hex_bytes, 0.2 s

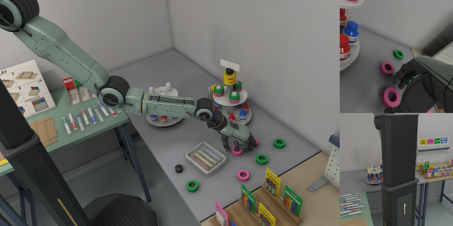R 164 861 802, 0 100 0, 100 0 -8, 56, tips 20 19 148, 31 94 150, 8 93 150, -13 48 79. Base. Camera 893, -9 62 78, 99 14 0

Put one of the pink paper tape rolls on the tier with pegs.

7FE7FD879800800800839800800800800800800800800800800800800800800800
